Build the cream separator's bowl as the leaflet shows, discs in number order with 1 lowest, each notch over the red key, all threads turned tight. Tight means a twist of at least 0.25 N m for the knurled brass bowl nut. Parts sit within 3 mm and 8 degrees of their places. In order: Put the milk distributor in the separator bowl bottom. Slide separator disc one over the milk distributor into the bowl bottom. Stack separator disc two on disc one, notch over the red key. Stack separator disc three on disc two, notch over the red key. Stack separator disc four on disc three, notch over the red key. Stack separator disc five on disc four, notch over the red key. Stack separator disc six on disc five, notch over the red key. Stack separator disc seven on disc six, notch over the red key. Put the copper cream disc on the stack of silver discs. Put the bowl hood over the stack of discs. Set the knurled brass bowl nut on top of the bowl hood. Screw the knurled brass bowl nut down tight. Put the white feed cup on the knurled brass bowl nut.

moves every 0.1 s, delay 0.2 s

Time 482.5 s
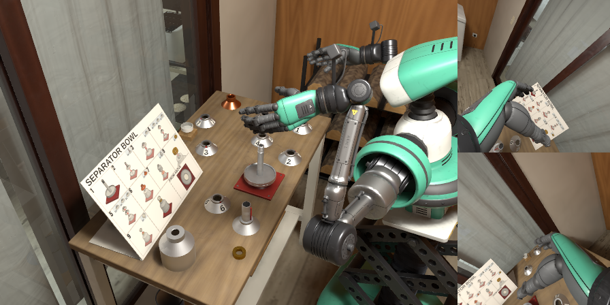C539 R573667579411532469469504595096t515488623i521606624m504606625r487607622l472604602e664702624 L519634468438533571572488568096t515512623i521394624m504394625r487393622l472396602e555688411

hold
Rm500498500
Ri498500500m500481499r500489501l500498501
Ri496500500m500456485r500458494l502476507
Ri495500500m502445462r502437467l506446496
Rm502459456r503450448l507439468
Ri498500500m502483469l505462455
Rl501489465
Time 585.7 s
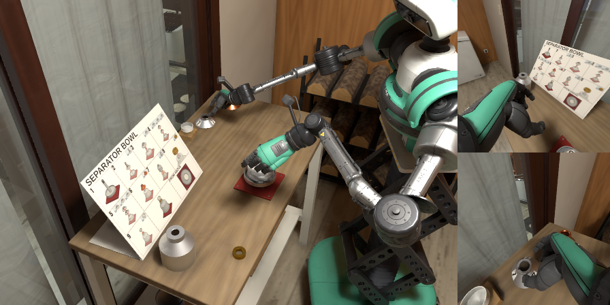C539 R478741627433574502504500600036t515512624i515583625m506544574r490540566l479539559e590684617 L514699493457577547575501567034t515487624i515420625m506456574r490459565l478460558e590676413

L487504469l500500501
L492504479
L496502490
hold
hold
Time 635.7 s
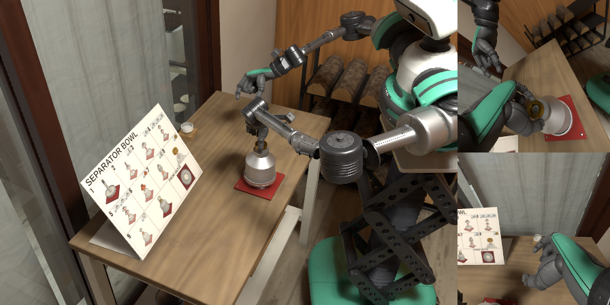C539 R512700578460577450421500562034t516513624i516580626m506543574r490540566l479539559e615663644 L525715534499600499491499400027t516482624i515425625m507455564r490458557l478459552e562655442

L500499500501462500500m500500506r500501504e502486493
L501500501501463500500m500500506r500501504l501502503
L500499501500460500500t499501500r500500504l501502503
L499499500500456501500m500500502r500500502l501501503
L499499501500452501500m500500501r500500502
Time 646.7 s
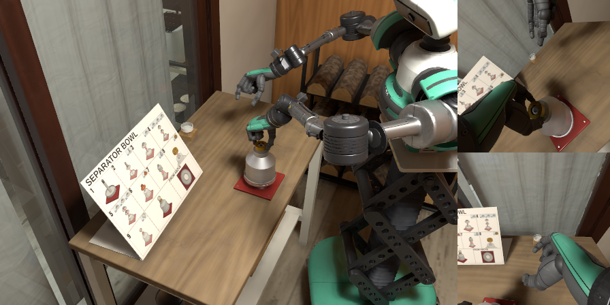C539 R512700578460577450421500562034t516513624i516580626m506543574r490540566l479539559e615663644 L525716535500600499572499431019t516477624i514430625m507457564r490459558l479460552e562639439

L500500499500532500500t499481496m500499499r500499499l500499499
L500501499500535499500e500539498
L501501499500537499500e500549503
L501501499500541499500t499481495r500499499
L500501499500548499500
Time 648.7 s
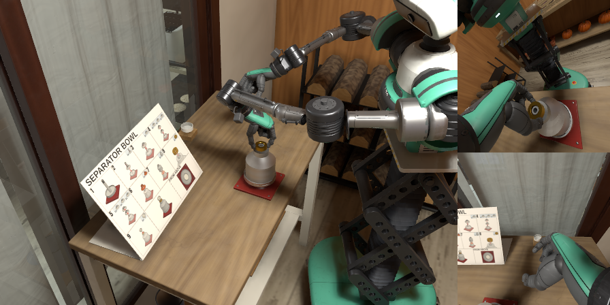C539 R512700578460577450421500562034t516513624i516580626m506543574r490540566l479539559e615663644 L525716534500600500400500490021t514479624i515430625m507455562r490457556l478458551e560656482

L500501500500468501500t500501500i500498500
L500501499500455501500t501502500i500497500
L501501499501448500500t501503500i500497500e501504437
L501500499501446500500t500502500m500501503r500501502l500501501
L500499500501446500500t500501500m500501506r500503503l501503503
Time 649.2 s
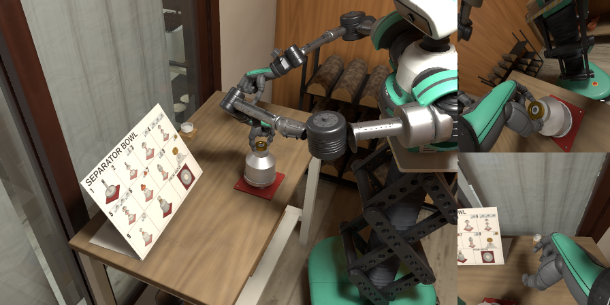C539 R512700578460577450421500562034t516513624i516580626m506543574r490540566l479539559e615663644 L525716534500600499420499440026t514482624i514426625m507455562r490457556l478458551e558657466

L500498501501447501500i500499500r500502506l500501504e511489453
L500499501502452501500t501500500m500500506r500501504l500501503
L500499501502457501500m500500506r500500503l501500506
L500500501501461501500r500500502
L500499501501462500500m500500503r500500502
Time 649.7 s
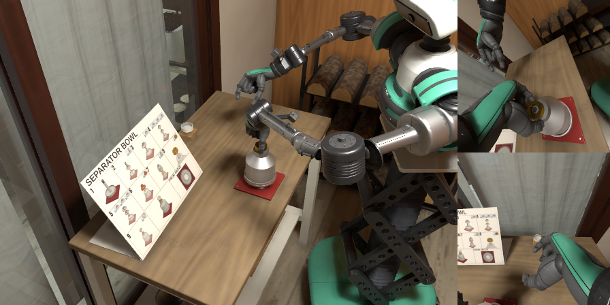C539 R512700578460577450421500562034t516513624i516580626m506543574r490540566l479539559e615663644 L525716534500600500502500400028t515483624i514424625m507456570r490460561l478460555e563654440

L500499500500463500500r500500502l500500501
L501499501500462500500r500500502
L500499501500459500500r500500502
L499499501500455501500
L498499501500451501500
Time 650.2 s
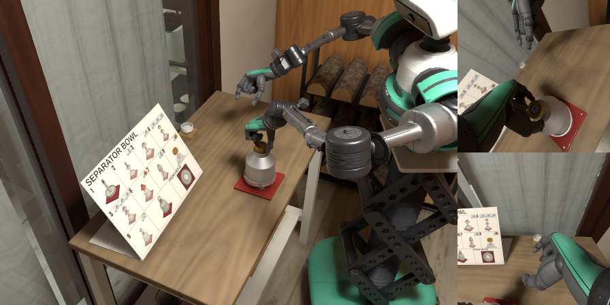C539 R512700578460577450421500562034t516513624i516580626m506543574r490540566l479539559e615663644 L525716534501600500566499425028t515483624i514424625m507456574r490460565l479461559e564646436

L498499501500448501500e490510533
L499500500500447501500e489506542
L499500500499446501500
L500500500499446500500
L500499500499448500500e499514546
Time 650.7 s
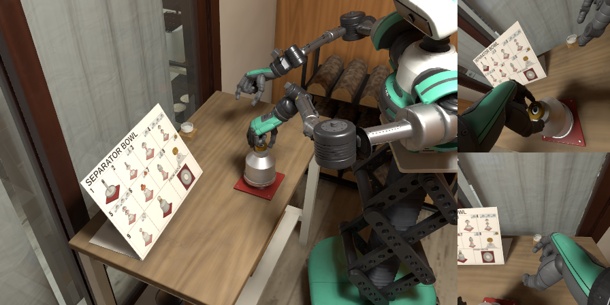C539 R512700578460577450421500562034t516513624i516580626m506543574r490540566l479539559e615663644 L524716535500600501600500507028t515483624i514424625m507456574r490460566l479461559e559651449

L501500499499457500500
L502500499499468499500e501502529
L501500499500483499500
hold
L500500500500499500500
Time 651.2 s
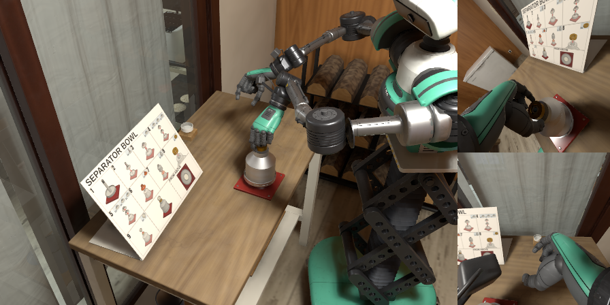C539 R512700578460577450421500562034t516513624i516580626m506543574r490540566l479539559e615663644 L524716534500600500567500574028t515483624i514424625m507456574r490460566l479461559e558657470

hold
hold
Lt500497500i501503500
Lt500495500i501505500
L500499499499501500500t500495500
L500499499499502500500t500496500i500501500
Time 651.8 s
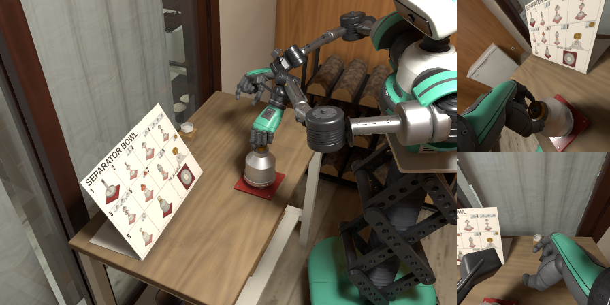C539 R512700578460577450421500562034t516513624i516580626m506543574r490540566l479539559e615663644 L524716534500600500565500576027t515483624i515424625m507456574r490460566l479461559e558656471

L501499500500503500500t500499500
L500500500500504500500t500492499i500507499m500500499r500500499l500500499
L500500499500510500500t500489498i501512498m500500497r500500497l500500497
L500499499500518499500t500492498i501509498l501500497
L500500499500532499500t499490498i501509498m500500497r500500497
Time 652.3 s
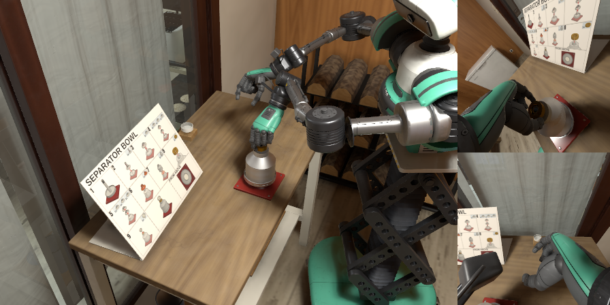C539 R512700578460577450421500562034t516513624i516580626m506543574r490540566l479539559e615663644 L524716534500600500569500573022t515479625i515427625m507456574r490460565l479461559e558656470

L501500500500544499500t499489498i501510498m500500497r500500497l501499498e500486463
L501500500500551500500t499486497i501511498m500500497l500500498
L501500499500552500500t500485497i502514498m500500497r500500497l500500498e506488454
L501500499500552499500t499483496i502516496m500500497l500500498
L501501499500552499500t499481495i502518495m500500497r500499497l500499498e510490461
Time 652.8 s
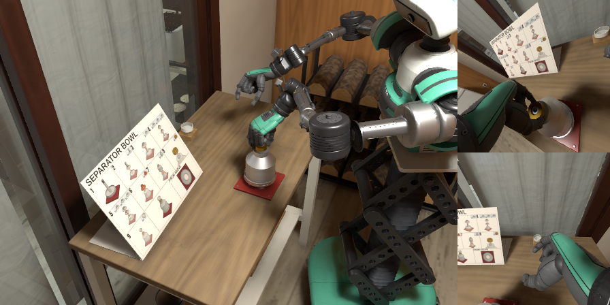C539 R512700578460577450421500562034t516513624i516580626m506543574r490540566l479539559e615663644 L524716535500600499598500518021t516478624i515429625m507456569r490460561l479460555e558651455

L501501499501552499500t499480495i502520495m500500497l500499498
L501501498501550498500i503519495e508486477
L501501498500545499500m500499498r500499499l500499499
L500501498500539499500
L499501498501536499500
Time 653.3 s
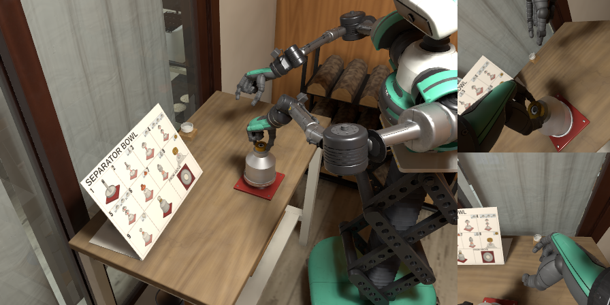C539 R512700578460577450421500562034t516513624i516580626m506543574r490540566l479539559e615663644 L525716535500600499566499425019t516477624i515429625m507456564r490459557l478459552e563644437

L499501498501536499500i503520494r499499499
L500501499500536499500e499529506
L500501499500538499500
L500501499499544499500
L500501499499549499500
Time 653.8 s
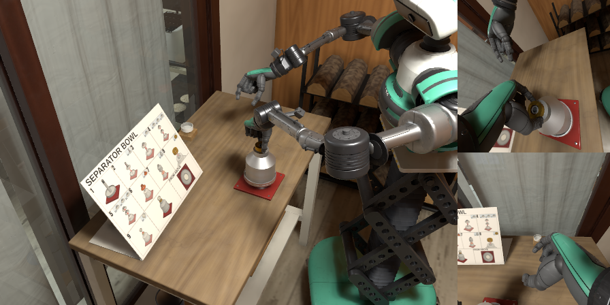C539 R512700578460577450421500562034t516513624i516580626m506543574r490540566l479539559e615663644 L525716534500600499504499400020t515477624i516429625m507455563r490458556l478458551e563653439

L500501499499552498500
L500501499500552498500
L500500499500552499500
L500500500499550500500e499493560
L501499500499541500500
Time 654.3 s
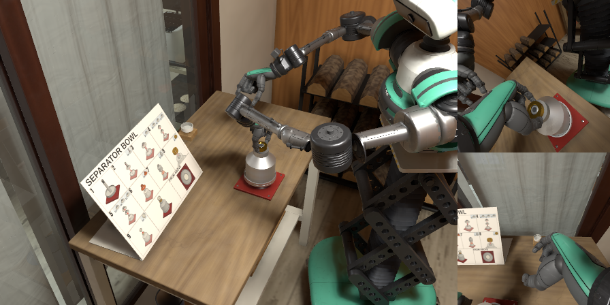C539 R512700578460577450421500562034t516513624i516580626m506543574r490540566l479539559e615663644 L525716534500600500430500429020t515477624i516429625m507455563r490458556l478458551e559659458

L501499500499530500500
L501499500499516500500
hold
hold
Lt501486497i501513497r500499500
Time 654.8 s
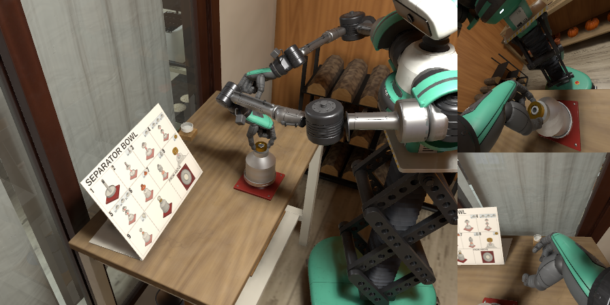C539 R512700578460577450421500562034t516513624i516580626m506543574r490540566l479539559e615663644 L525717534501600500401501485020t514478624i516430625m507455563r490458556l478458551e560657480

L501499500499497501500t500496499i500504499r500499500
L501499500500490501500t500501500i500499500r500501500
L500499500500482501500t500501500i500498500r500501500
L500500500500468501500t500501500i500498500e496502462
L500501500500455501500t500502500i500498500
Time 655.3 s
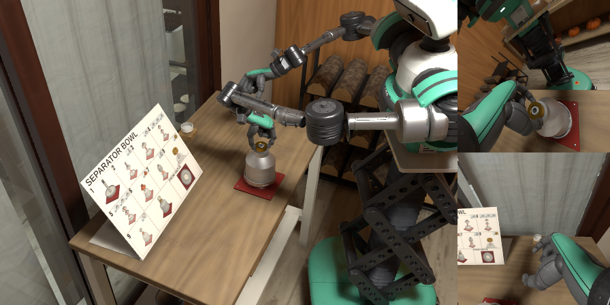C539 R512700578460577450421500562034t516513624i516580626m506543574r490540566l479539559e615663644 L525717534500600499402500480023t514480624i515429625m507455563r490458556l478458551e559657478

L500501500501449500500t501502500
L501500500501447501500e507500441
L501500500501447501500i500499500
L500499501501448501500t500501500m500501502r500500502l500501501e510488455
L500499501502452501500
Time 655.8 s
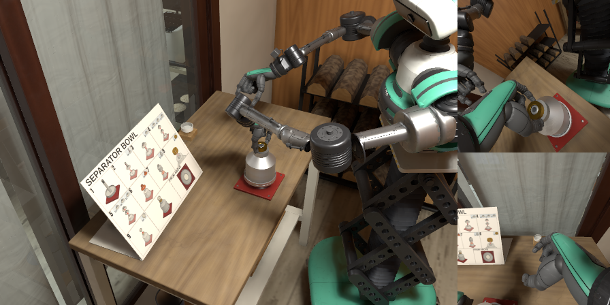C539 R512700578460577450421500562034t516513624i516580626m506543574r490540566l479539559e615663644 L525717534500600498445499417026t514482624i515426625m507455563r490458556l478458551e560658452

L500499501502457501500t500501500
L500499501501460501500m500500505r500500502l500500502
L500499501500462500500i500499500m500500506
L501499500500463500500m500500506r500500502l501501505
L501500500500460500500m500500504r500500502
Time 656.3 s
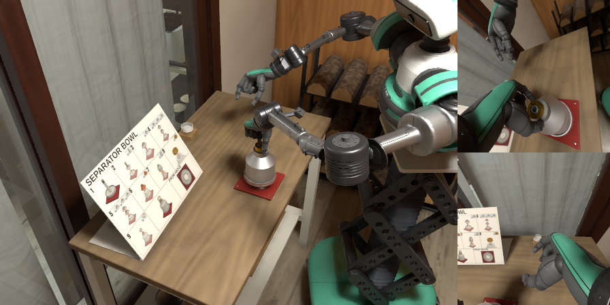C539 R512700578460577450421500562034t516513624i516580626m506543574r490540566l479539559e615663644 L525717534500600499527499404027t514483624i515425625m507456566r490459559l478459553e564650436

L499499501500455501500m500500503
L498499501500452502500r500500502l500500502
L498499501500449502500r500500502
L499499501500448501500r500500502
L499499501500447501500m500500501r500500502e491510543
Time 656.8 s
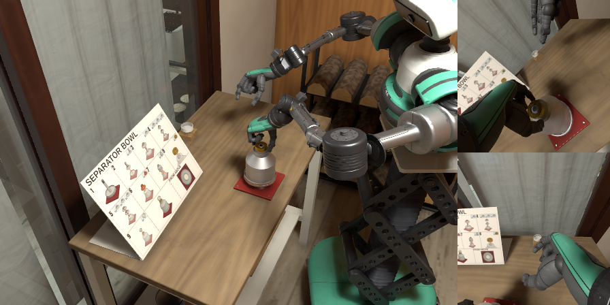C539 R512700578460577450421500562034t516513624i516580626m506543574r490540566l479539559e615663644 L525717534501600499586499450028t514483624i515424625m507456573r490459562l478460558e562650440

L499500500499447501500t501500500r500500502l501500501
L500500500499447500500e496511548
L501500500499452500500r500501501l501501501
L501500499499462500500r500501501
L501500499499475500500e501502522
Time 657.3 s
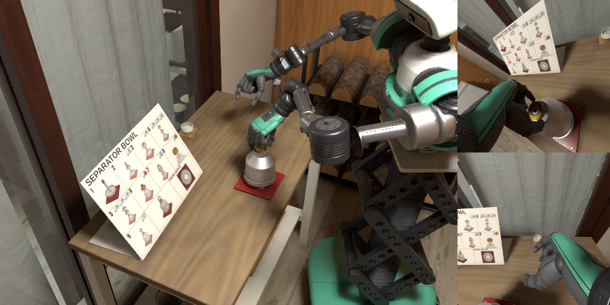C539 R512700578460577450421500562034t516513624i516580626m506543574r490540566l479539559e615663644 L524716535500600501586500550028t515483624i515424625m507456574r490459565l479460560e558657465

L501500499499488500500
hold
hold
L500500500
Lt500495500i500504501
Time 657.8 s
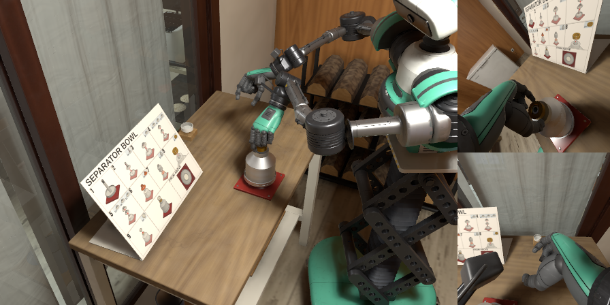C539 R512700578460577450421500562034t516513624i516580626m506543574r490540566l479539559e615663644 L525716534500600499567501574028t515483624i515424625m507456574r490460566l479461560e559658471

Le500496500
Lt500495500i500504500e499492500
L499499500501501500500t500496500i500506500
L500500500501502500500t500501500e499494497
L500499500501503500500t500494499i500507499m500500499l500500499e499494498
L500500500500506499500t501486497i502514496m500500497r500500497l500500498e499495495
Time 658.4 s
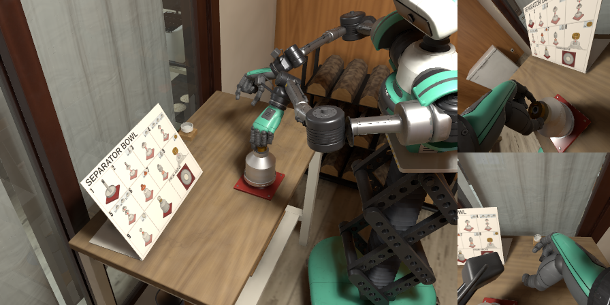C539 R512700578460577450421500562034t516513624i516580626m506543574r490540566l479539559e615663644 L524717534500600500567500574022t515479625i515428626m507456574r490460566l479461560e558656471

L500500500500513499500t501478494i502519494l501500497
L500500500500523500500t501479495m500500497r500500497
L500500500500537500500t501479495i503520495m500500497r500500497l501499497
L501500500500547499500m500500497r500500497
L501500500500550499500m500500497r500500497l500500498
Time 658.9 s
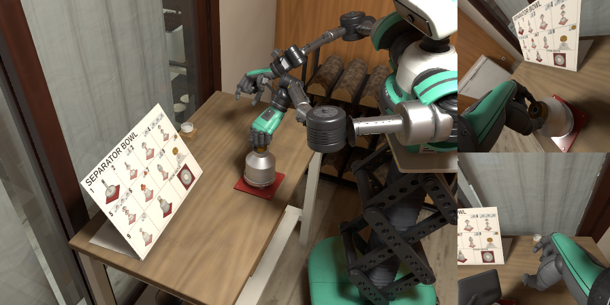C539 R512700578460577450421500562034t516513624i516580626m506543574r490540566l479539559e615663644 L524717534500600500581500558020t516478624i514430625m507456571r490460563l479461557e558653466

L501501500501551500500m500500497r500500497l500500498
L501501500501551500500
L501501500500550499500m500500497r500499498l500499498e510491465
L501501500500548499500
L501501499501545499500
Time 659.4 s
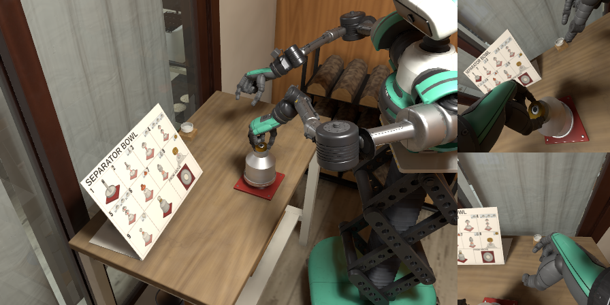C539 R512700578460577450421500562034t516513624i516580626m506543574r490540566l479539559e615663644 L525717534500600500596500472020t515477624i516429626m507456566r490460559l479461554e561649444

L501501499501540499500i502521494m500499498r499499499l500499499
L500501499501537499500
L500501499500535499500
L500501499500535499500r500499499l500499499
L501502500500536499500e499527508
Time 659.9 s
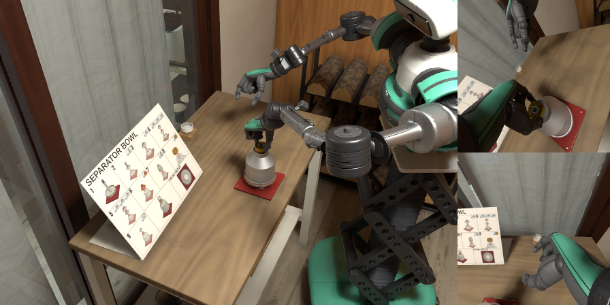C539 R512700578460577450421500562034t516513624i516580626m506543574r490540566l479539559e615663644 L525717535500600500546500411020t515477624i514429625m507455563r490459557l478459552e564646436

L501502499500540499500e497534517
L501502499499546499500
L501502499499550499500
L501502499499551499500
L500501499499552499500t500480495r500499499e491499556
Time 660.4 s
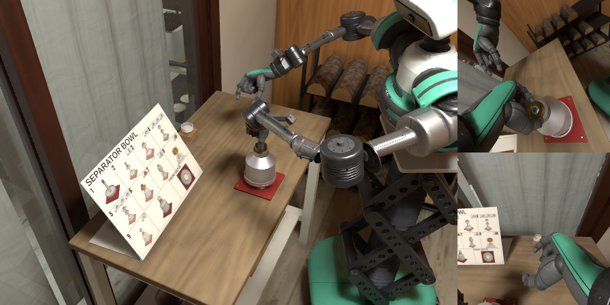C539 R512700578460577450421500562034t516513624i516580626m506543574r490540566l479539559e615663644 L525716534500600500477500403020t516477624i514429625m507455563r490458556l478458551e562658443

L500501499499552499500
L501500499499546499500e498491557
L501500499499537500500
L500500499499524500500
L501500499499511500500
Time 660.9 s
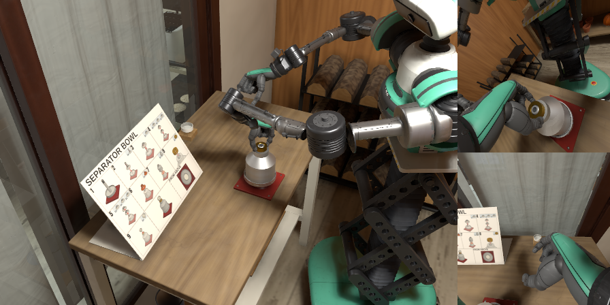C539 R512700578460577450421500562034t516513624i516580626m506543574r490540566l479539559e615663644 L525717534500600501409501459020t515477624i514429625m507455563r490457556l478458551e559658470

hold
hold
hold
L500499499499499500500t500490498i502511498
L500499499499497500500t501500500i500501500
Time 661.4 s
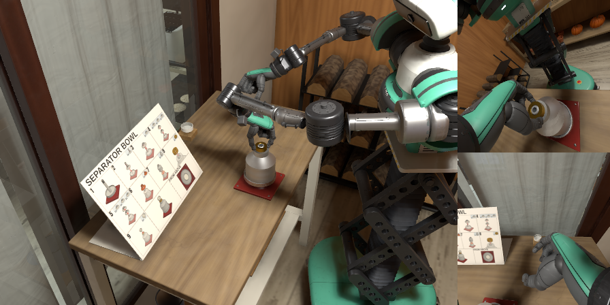C539 R512700578460577450421500562034t516513624i516580626m506543574r490540566l479539559e615663644 L525717534500600501402501480020t515478624i514430625m507455563r490457555l478458551e559657478

L500499500500490500500t500501500i500499500
L500499500500482500500t501501500i500499500
L501500499500469500500t501502500i500498500e497500461
L501500500501457501500t501503500i500498500
L501500500501451501500t500504500i500496500m500501504r500502504l501502502
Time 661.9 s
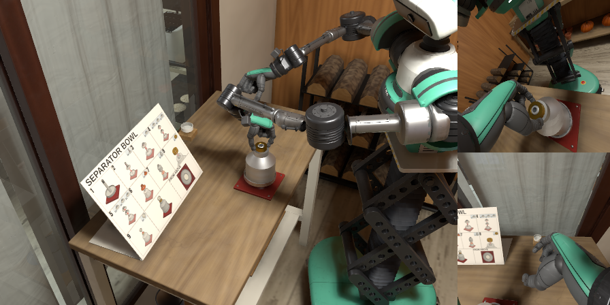C539 R512700578460577450421500562034t516513624i516580626m506543574r490540566l479539559e615663644 L525717534500600500408500461024t515480625i514428626m507455563r490457555l478458551e558657469

L500499500501449500500t500502500i501497500m500501506r500501503l500501502
L500499500501449500500m500500506r500502507l501502506e510494450
L500499501501450501500m499500506r500501504l500500504
L500499501501454501500m499500505l500501502
L501499501501458501500m500501504r500500502l500500502e505478480
